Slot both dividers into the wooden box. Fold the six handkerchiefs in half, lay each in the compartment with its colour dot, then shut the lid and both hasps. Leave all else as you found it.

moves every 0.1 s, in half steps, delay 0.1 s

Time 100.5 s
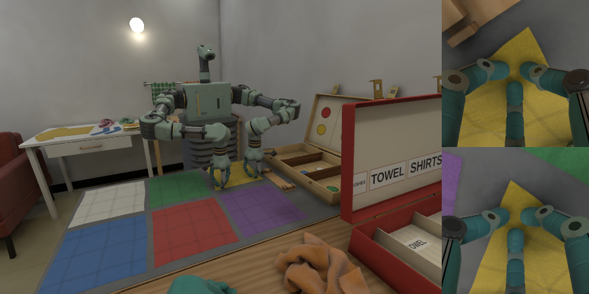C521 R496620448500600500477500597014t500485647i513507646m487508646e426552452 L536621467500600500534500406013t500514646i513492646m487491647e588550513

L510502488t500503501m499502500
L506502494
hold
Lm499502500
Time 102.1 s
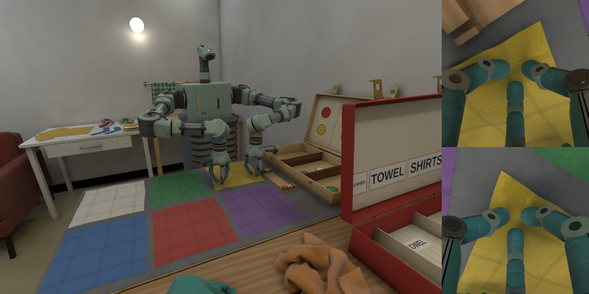C521 R495616451500600500476500597014t500485646i513507646m487508646e425550452 L537617468500600500534500406014t500516647i513493647m487492647e589548513

R491498556500494500500 L483498549500502500500
R491498564 L481498555
R490498572502494501500 L479498562500502500500
R488496580 L477498568500502500500
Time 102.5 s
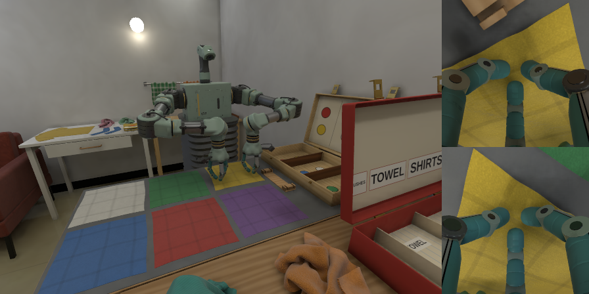C521 R494616459500600500473500596014t500485646i513507646m487508646e424550452 L534617475500600500533500406014t500515647i513493646m487492647e591548515

R487496582502494501500 L476498570
R488498580500496500500 L479498567502502501500
R492498567500496500500 L483498555
R493498550 L487498542
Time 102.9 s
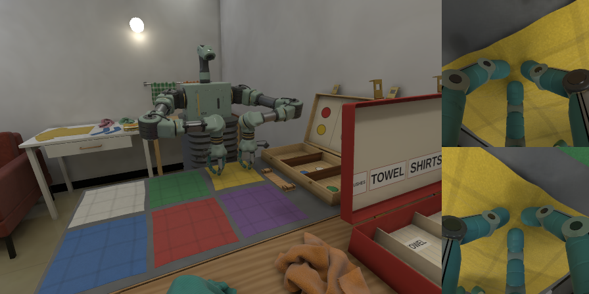C521 R492616474500600500470500595014t500485646i513507646m487508646e426553452 L530617488500600500532500405014t500515647i513493646m487492647e593550517

R497498530 L490498526
hold
hold
hold
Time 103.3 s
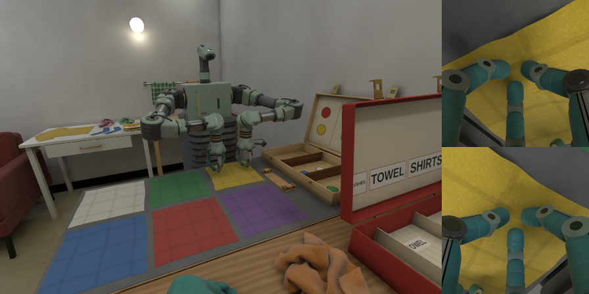C521 R491616479500600500469500595014t500485646i513507646m487508646e427553452 L529617492500600500532500405014t500515647i513493646m487492647e593551518

Lt500506500i497501500m503502500
Lt500511499
Lt500514501
Lt500517501
Lt500519501
